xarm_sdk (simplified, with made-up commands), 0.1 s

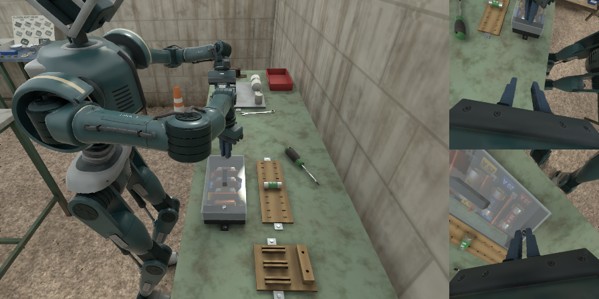R 412 -15 79, 0 0 -100, -80 60 -1, 9. L 393 234 154, 0 -57 -82, -100 0 -1, 30. Camera 437 -706 623, -3 80 -61, 100 3 -2
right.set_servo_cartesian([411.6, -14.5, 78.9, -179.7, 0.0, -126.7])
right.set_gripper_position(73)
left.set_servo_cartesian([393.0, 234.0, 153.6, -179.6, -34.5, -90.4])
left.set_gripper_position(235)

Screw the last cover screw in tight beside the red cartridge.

right.set_servo_cartesian([411.6, -14.7, 77.8, -179.9, 0.1, -132.7])
right.set_gripper_position(0)
left.set_servo_cartesian([393.3, 234.0, 153.2, -179.7, -34.5, -90.4])
